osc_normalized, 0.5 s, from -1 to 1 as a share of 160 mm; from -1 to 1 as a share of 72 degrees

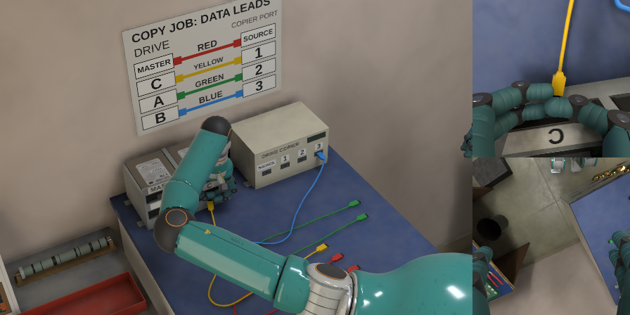R 331 -165 325, 0 0 -100, 0 100 0, 126, tips 0 -75 146, 12 74 147, -12 74 147. L 536 450 37, 10 9 -99, -23 97 6, 0, tips 0 3 122, 12 -6 129, -12 -11 130. Base. Camera -852 406 1290, 78 -1 -63, -4 -100 -4

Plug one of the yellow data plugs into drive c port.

[0.000, 0.000, 0.000, 0.000, 0.000, 0.000, -1.00, 0.000, 0.000, 0.000, 0.000, 0.000, 0.000, 0.000, 0.000, 0.000, -0.135, -0.066, -0.001, 0.001, 0.003, -0.002, 1.00, 0.000, -0.012, 0.013, 0.000, 0.012, 0.001, 0.000, 0.021, -0.004, 0.002, 0.001, -0.001]
